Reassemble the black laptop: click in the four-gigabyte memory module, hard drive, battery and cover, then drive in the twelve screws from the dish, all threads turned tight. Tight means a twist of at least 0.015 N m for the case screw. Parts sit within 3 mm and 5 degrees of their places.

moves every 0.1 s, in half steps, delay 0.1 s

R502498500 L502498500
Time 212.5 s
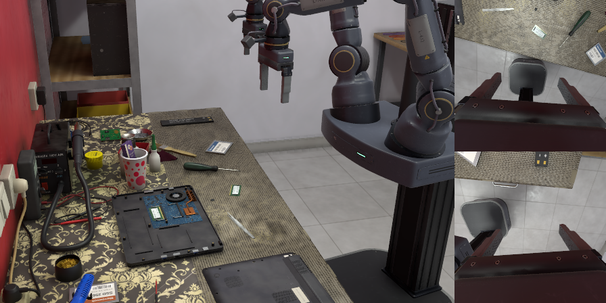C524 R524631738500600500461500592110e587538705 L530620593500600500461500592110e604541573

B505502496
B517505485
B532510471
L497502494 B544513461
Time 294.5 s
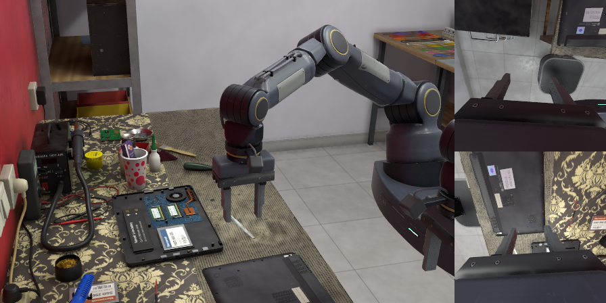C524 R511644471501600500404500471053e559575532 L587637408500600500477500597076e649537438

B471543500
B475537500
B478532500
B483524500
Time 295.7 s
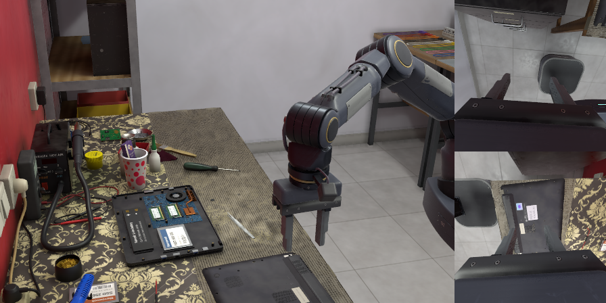C524 R533644451501600499404500471053e578575514 L608637388500600500477500597076e668537420

hold
R495514531500500500473 L473512523500520500460
R490530560 L444528544500540500460
R486536575 L429538558500552500460
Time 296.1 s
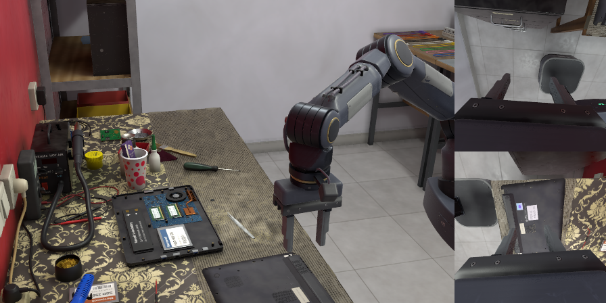C524 R533645453501600500404500471053e578575516 L607638390500600500483500599076e666538420

R488536575500498500500 L425540561500556500500
R488536577 L421542564500558500460
R488536577 L421542564500558502470
R488536575 L423540561500556502500
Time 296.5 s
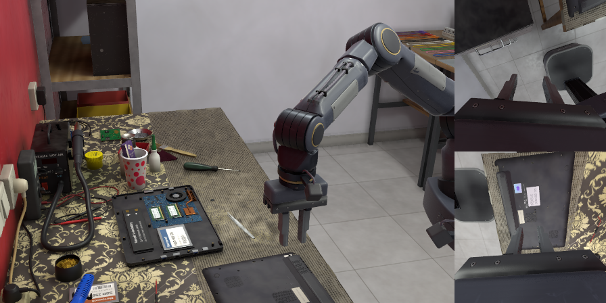C524 R529655471501600500405501470026e575571531 L588648404501600500529500596036e644541420

R488536573500498502500 L423540561500556502500
R486536573 L423542561500556502500
R488538575 L421542562500558500500
R488538575 L421542562498558500500
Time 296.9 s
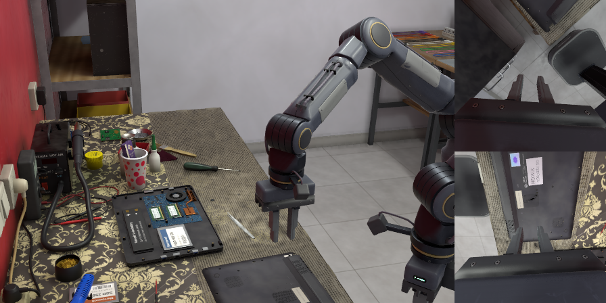C524 R526663487500600500405500469026e574571541 L571657417500600500566500575026e627547422

R487540571 L423542561500556502500
R488540565 L423544561500554502500
R492536552 L426544557500548502500
R497522531 L439542547500532502500
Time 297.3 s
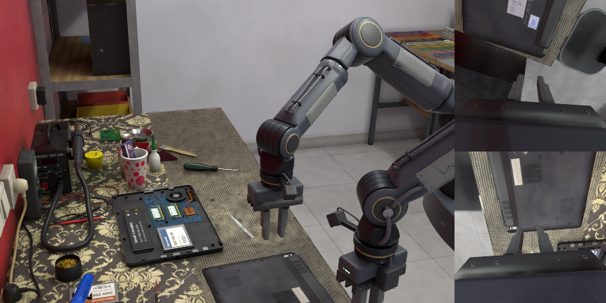C524 R523672501500600500405500469026e572573548 L553667431501600500591500542026e610558425

L453538536500516502500
L475522520
L493506505
L502498500500500500500
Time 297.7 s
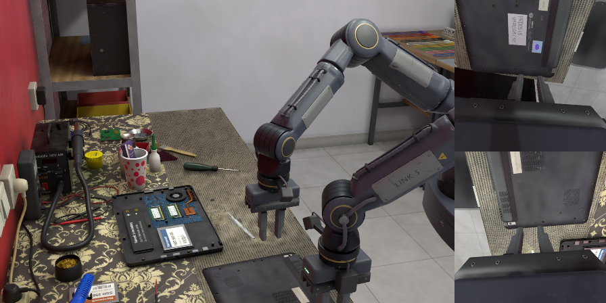C524 R523674504500600500405500469026e572573549 L545674437500600500595500531026e604564428

hold
hold
R502498500500498500500
hold
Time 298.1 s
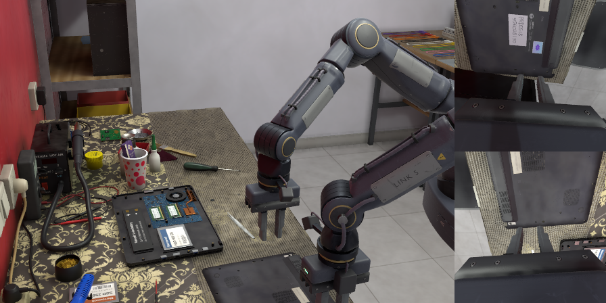C524 R523674504500600500405500469026e572573549 L545674437500600500595500531026e604564428

hold
L502498498
hold
hold
hold
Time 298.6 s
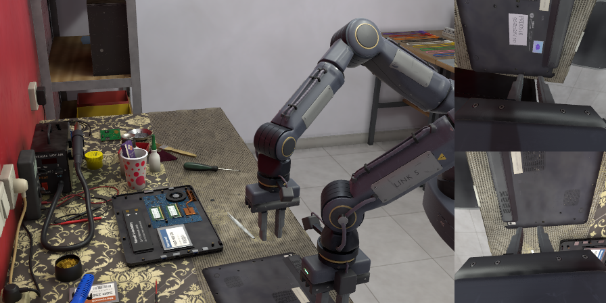C524 R523674504500600500405500469026e572573549 L545674436500600500595500531026e604564428

R507532493500502500500 L499532508
R510562484 L497562517
R510566484 L497566517500502500500
R508546489 L498548511
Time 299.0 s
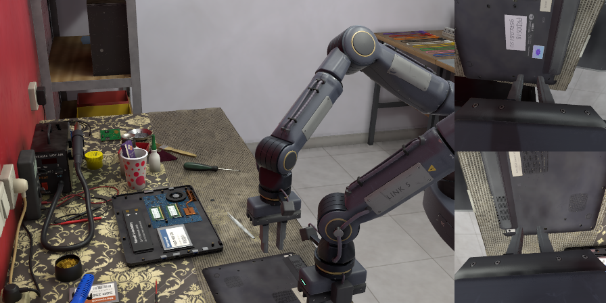C524 R524684501500600500405500469026e569578546 L544684439501600500595499530026e599570429

R509536490 L499536508
R503528493 L499528506
R502516498 L501516504
hold
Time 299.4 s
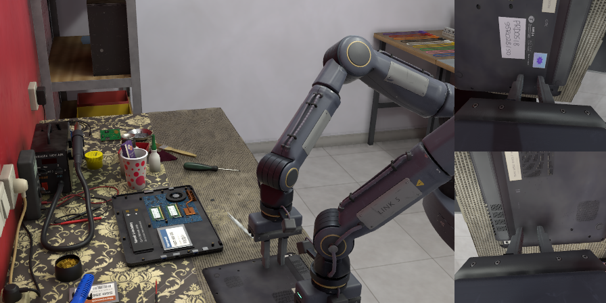C524 R525690500500600500405500469026e567582544 L544690440500600500595500530026e596574430

hold
R502500500500502500500
R506500501 L506498501
R527500506500502500500 L523498504500502500500
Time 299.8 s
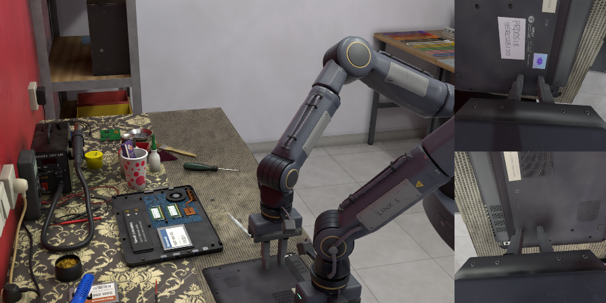C524 R525690500500600500404500470026e567582544 L544690440500600500595500530026e596574430

R551500512500502500500 L542498509
R563500514500504500500e512474514 L553498512500504500500
R565500514500504500500 L555498511500504500500
R561500514500504500500 L552500510500504500500
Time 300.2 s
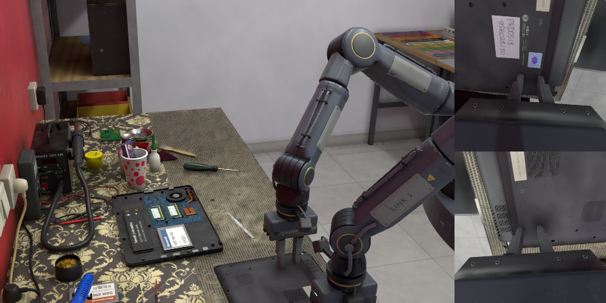C524 R535690502500600500404500472026e570577546 L552690442500600500596500528026e599570430

R561500514500504500500 L553500512500504500500
R559500513500504500500 L552500510500504500500
R561500512500504500500 L552500510500504500500
R559500513500504500500 L548500510500504500500
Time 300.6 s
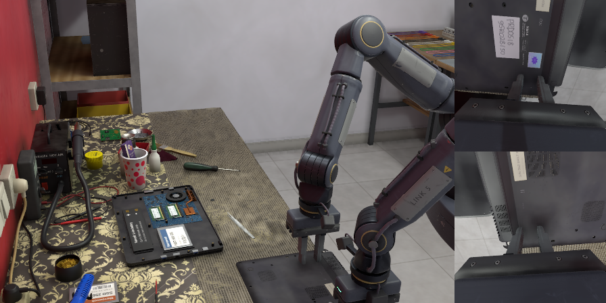C524 R550690505500600500403499476026e574569546 L565690445500600500597500525026e603564432

R553500514500504500500 L544500509500504500500
R534500509 L527500506
L511500502
hold
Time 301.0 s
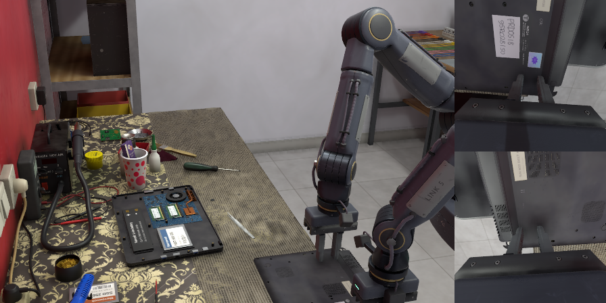C524 R557690506499600499403499477026e577566545 L571690446500600500597500523026e604562433

hold
R493492532 L507492470
R490484564 L517484441500502500500
R509490578496500499500 L538490435504502501500
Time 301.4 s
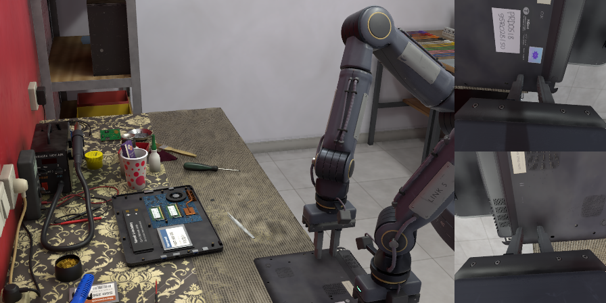C524 R555689513500600500403499477026e578565551 L572689440500600500597500523026e607560428

R530504572492500499500 L559504452507500503500
R530518548492500499500 L548516472507500503500
R520524523 L526522488505500503500
R509516507 L510518496
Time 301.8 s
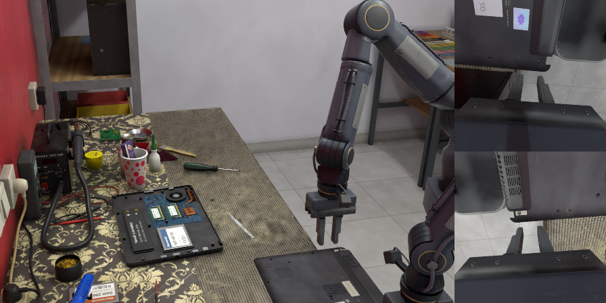C524 R561692524500600494403499477026e579564559 L581691433498600505597501522026e611560420

hold
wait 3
R500500500
hold
hold
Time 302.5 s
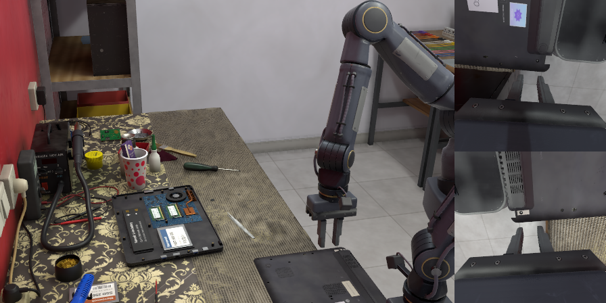C524 R561693524500600495403499477026e579564558 L581692433498600505597501522026e610561420

hold
R503498493 L499500508
R506498485 L498500514
R505500483 L497498517
R506500485 L499498516
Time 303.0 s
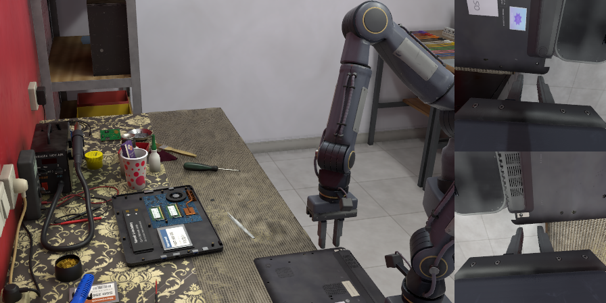C524 R561692522500600495403499477026e579564556 L581692434498600505597501522026e609561422

hold
hold
hold
R504480489 L499480508
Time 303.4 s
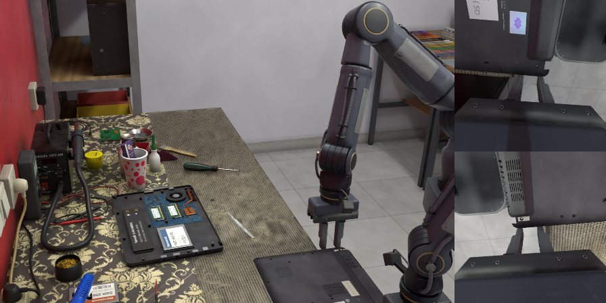C524 R561693522500600496403499478026e579564555 L581692435498600504597501523026e609561423

R504462489 L499462508
R503452491 L498452511
R503452491496498501500 L498452511
R503454491 L497454509e533474501
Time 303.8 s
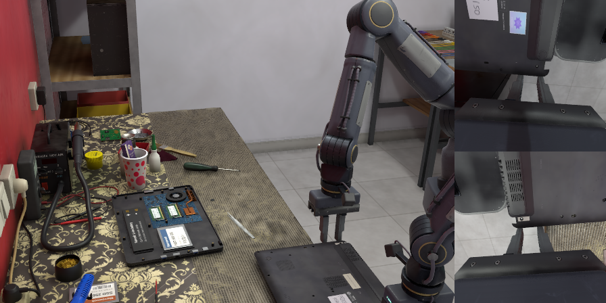C524 R561686522500600496403499478026e582560558 L581686435498600504597501523026e613557422

R502458489 L499458508e529478501
R505474491 L500474510e518488497
L497490509
R502496489
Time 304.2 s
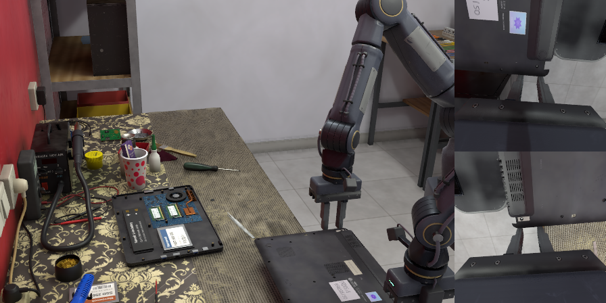C524 R562679522500600496403499478026e587556562 L581679435498600503597501522026e619552422

hold
hold
hold
hold
B501499500
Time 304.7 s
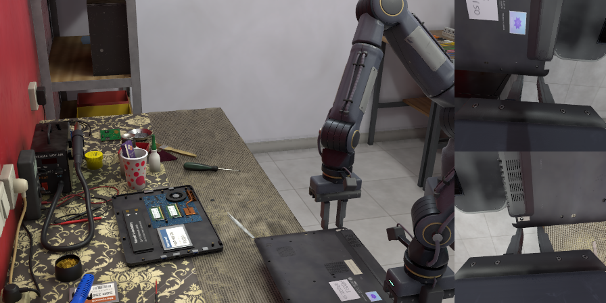C524 R561679522500600496403499478026e587556562 L581679435498600504597501522026e619552422

B502498500
B502497500
B502496501
B503496501
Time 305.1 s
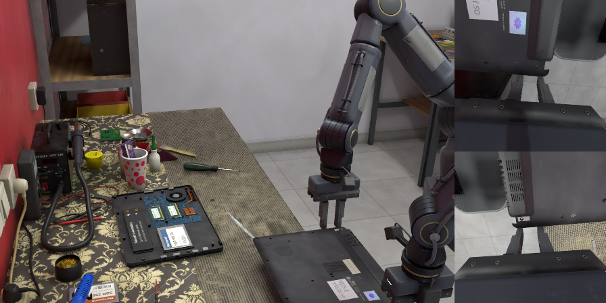C524 R560679522500600496403499477026e586556563 L580679436498600504597501523026e618552423

B504495501
B504495500
B504494500
B504494501
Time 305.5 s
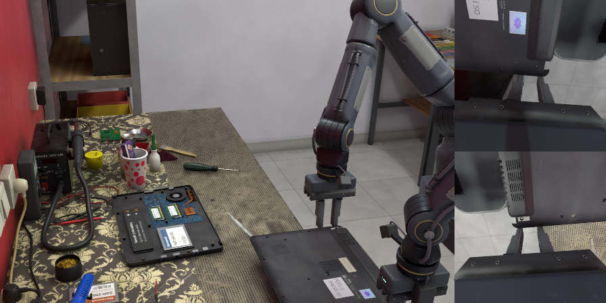C524 R558679524500600496403499477026e584556564 L578679438498600504597501523026e616552425

B505493501
B506492501
B506492501
B506492501
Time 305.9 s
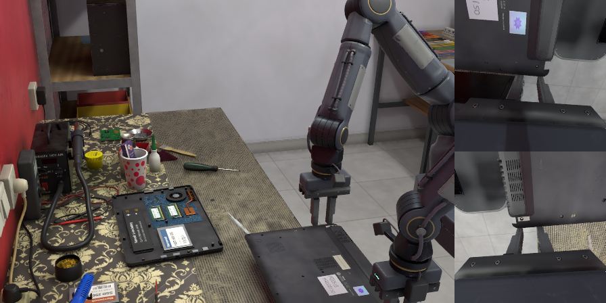C524 R555679526500600496403499477026e581556567 L575679440498600504597501523026e614552427

B506492501
B506492501
B506492501
B506491501
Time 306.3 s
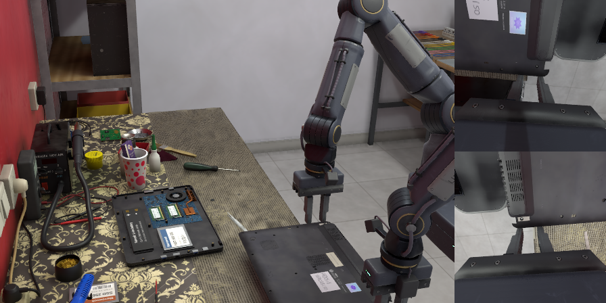C524 R552678529500600496403499477026e577556569 L572679443498600504597501523026e610552430

B506491501
B507491501
B507491501
B506492501
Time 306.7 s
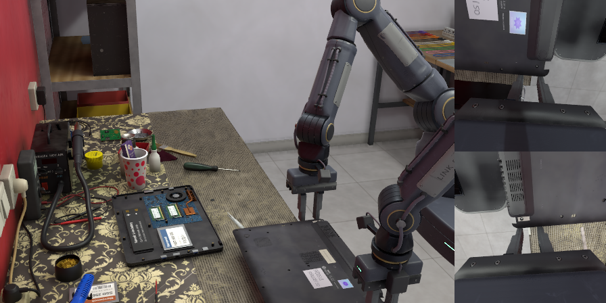C524 R548678531500600496403499476026e574556571 L569679445498600503597501524026e608552432

B506492501
B505492500
B505493500
B505493501
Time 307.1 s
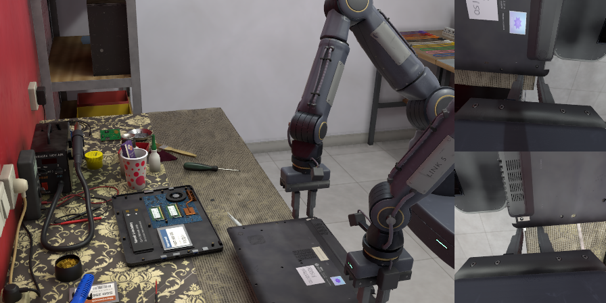C524 R545679534500600496403499476026e570556575 L566679448498600503597501524026e604552436

B505494501
B504494501
B504495500
B503496501
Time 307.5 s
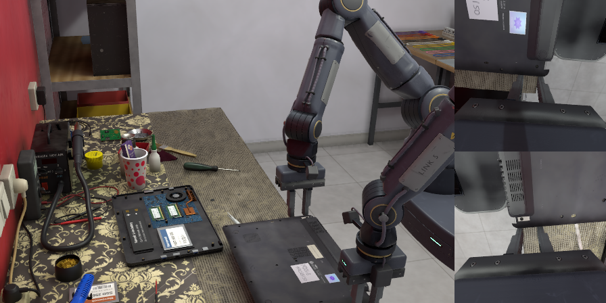C524 R542678536500600496403499476026e568556577 L563679450498600503597501524026e602552438

B502497501
B502497500
hold
B501498500
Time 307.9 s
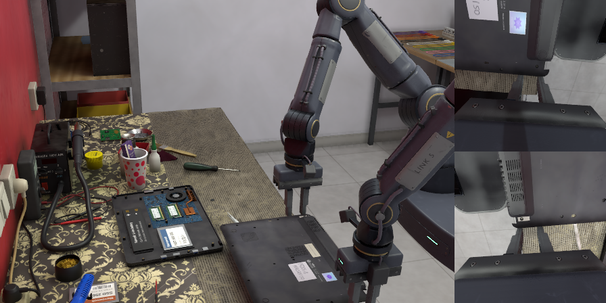C524 R541679537500600496403499476026e567556577 L562679451498600503597501524026e601552439

hold
hold
B501499500
B502498500
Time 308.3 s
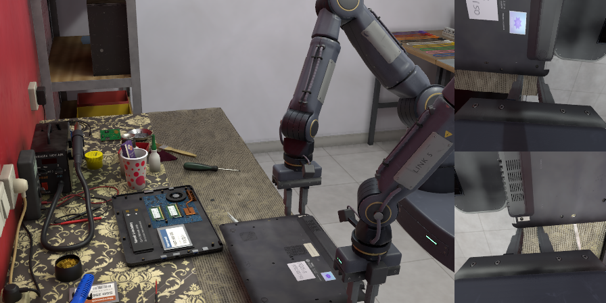C524 R541678537500600496403499476026e566556578 L562679451498600504597501524026e601552439

B503497501
B503496501
B504495501
B504494500
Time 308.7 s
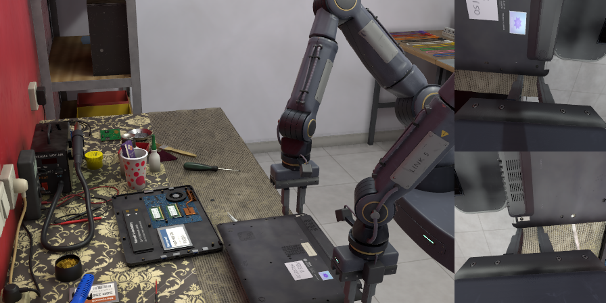C524 R539679538500600496403499476026e565556578 L561679452498600504597501524026e599552440

B505493500
B505493501
B506492501
B506492501
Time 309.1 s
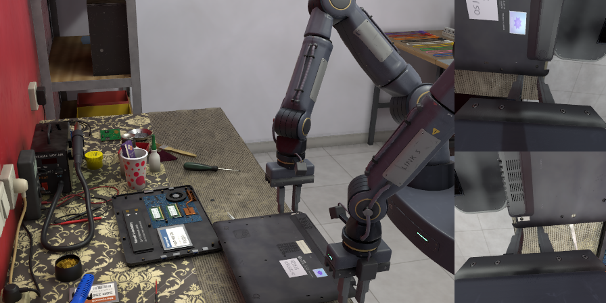C524 R536678541500600496403499476026e561556581 L558679454498600504597501524026e596552443

B506492501
B506491501
B506491501
B506492501
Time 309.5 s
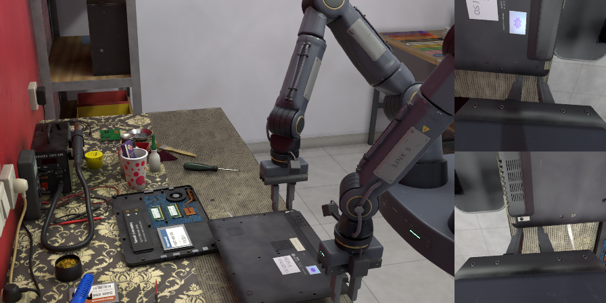C524 R533678543500600496403499475026e559556583 L555679457498600504597501525026e594552445

B506492501
B506492501
B506492501
B505493501
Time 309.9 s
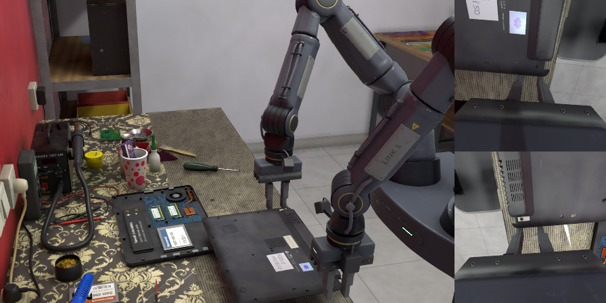C524 R529679546500600496403499475026e554556586 L551679460498600503597501525026e590552448

B504494500
B503495500
B503496501
B503497501
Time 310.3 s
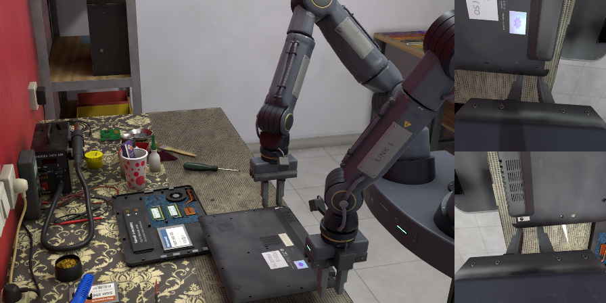C524 R527678547500600496403499475026e552556588 L549679461498600503597501525026e588552450

hold
B501499500
hold
B501499500
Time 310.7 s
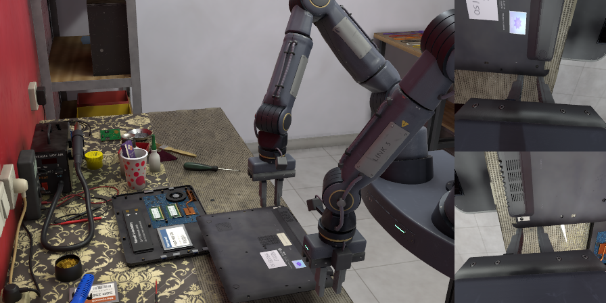C524 R526678548500600496403499475026e551556588 L549679462498600503597501525026e587552450

B501498500
B502497500
B503496500
B503495501
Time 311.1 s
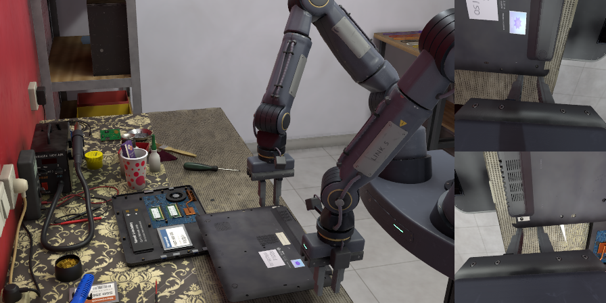C524 R525678548500600496403499475026e550556589 L548679463498600503597501525026e586552451

B504494501
B505494501
B505493500
B505493501
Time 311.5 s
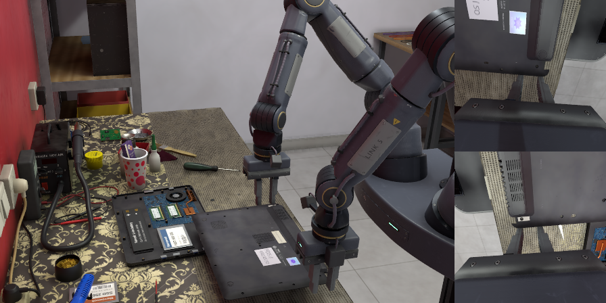C524 R523679550500600496403499475026e547556591 L545679464498600504597501526026e584552453

B506492501
B506492501
B506492501
B506492501
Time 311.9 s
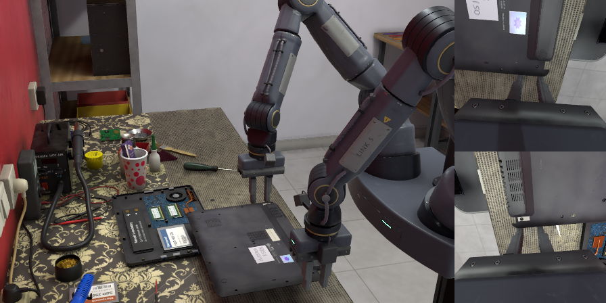C524 R519679553500600496403499474026e544556594 L542679467498600503597501526026e581552456

B506491501
B506491501
B506492501
B506492501
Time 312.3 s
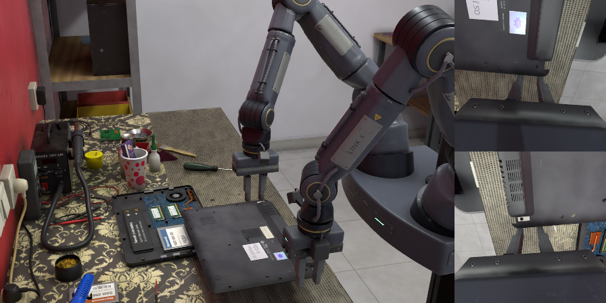C524 R516679555500600496403499474026e540556596 L539679470498600503597501526026e578552458

B506493501
B505494500
B504494500
B503495501
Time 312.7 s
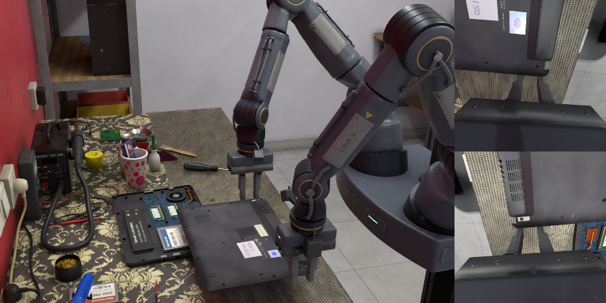C524 R513679557500600496403499474026e537556598 L536679472498600503596501526026e575552460

B503496501
B502497500
B502498500
hold
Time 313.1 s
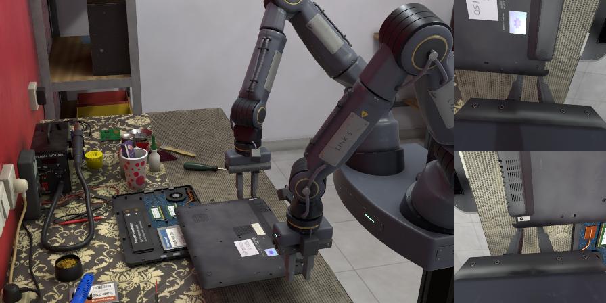C524 R512679558500600496404499474026e536556599 L535679473498600503596501526026e574552461

B500499500
B500499500
B501498500
B503497500
